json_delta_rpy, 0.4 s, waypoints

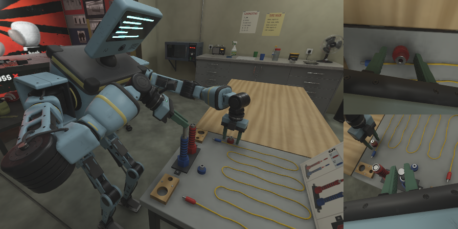R 525 -50 203, 66 39 -65, 51 -86 0, 15. L 675 211 19, -1 2 -100, 98 -18 -1, 56. Base. Camera 721 -535 497, -41 80 -45, 89 46 1

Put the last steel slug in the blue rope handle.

{"right": {"position": {"x": -0.8, "y": -0.2, "z": -36.0}, "grip": 0.00}, "left": {"position": {"x": -0.2, "y": 0.3, "z": -0.6}}, "base": {"forward": 0.1, "left": -0.2, "turn_left": 0.0}}
